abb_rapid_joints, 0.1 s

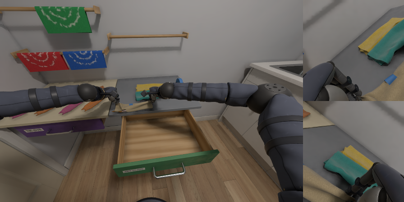R joints 97 25 -104 94 48 -50 76, 643 -2 850, 21 15 -97, 94 26 24, 1, tips 15 34 125, 24 51 126, 6 48 125, -10 41 60, -21 40 55. L joints 109 55 -115 109 50 -44 70, 617 211 867, 24 -10 -96, -96 13 -26, 0, tips 15 -39 125, 22 -51 126, 4 -51 125, -13 -60 121, -28 -49 109. Torso joints 533. Base. Head 0 39. Camera 136 0 1256, 78 0 -63, 0 -100 0
T_ROB_R: MoveAbsJ [97.4,25.1,-103.5,94.2,48.3,-50.2,75.5], vmax, fine, tool0;
T_ROB_R: g_MoveTo 0.5;
T_ROB_R: Set_thumb [14.6,34.1,125.1];
T_ROB_R: Set_index [23.8,51.0,125.9];
T_ROB_R: Set_middle [6.1,48.2,125.4];
T_ROB_R: Set_ring [-9.8,41.0,60.4];
T_ROB_R: Set_little [-21.1,40.4,54.6];
T_ROB_L: MoveAbsJ [108.7,54.7,-115.0,109.2,50.2,-43.6,69.9], vmax, fine, tool0;
T_ROB_L: g_MoveTo 0.0;
T_ROB_L: Set_thumb [15.2,-38.9,125.1];
T_ROB_L: Set_index [21.8,-51.2,125.9];
T_ROB_L: Set_middle [4.2,-50.7,125.4];
T_ROB_L: Set_ring [-12.5,-60.4,121.0];
T_ROB_L: Set_little [-28.0,-48.9,109.1];
Set_torso [533.4];
Set_base [0.0,0.0,0.0];
Set_head [0.0,39.0];

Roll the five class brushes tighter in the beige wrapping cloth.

T_ROB_R: MoveAbsJ [97.7,23.6,-103.8,90.8,53.4,-49.8,71.5], vmax, fine, tool0;
T_ROB_R: g_MoveTo 0.0;
T_ROB_R: Set_thumb [15.6,43.6,123.1];
T_ROB_R: Set_index [22.2,46.1,124.4];
T_ROB_R: Set_middle [5.8,47.0,123.8];
T_ROB_R: Set_ring [-9.9,40.9,60.3];
T_ROB_R: Set_little [-20.8,40.4,54.7];
T_ROB_L: MoveAbsJ [108.8,53.3,-115.5,106.9,53.9,-43.4,67.2], vmax, fine, tool0;
T_ROB_L: Set_thumb [16.3,-54.7,119.6];
T_ROB_L: Set_index [20.3,-41.0,122.1];
T_ROB_L: Set_middle [4.5,-46.5,123.3];
T_ROB_L: Set_ring [-12.5,-60.8,120.9];
T_ROB_L: Set_little [-27.9,-48.9,109.1];
Set_base [-0.1,0.0,0.0];
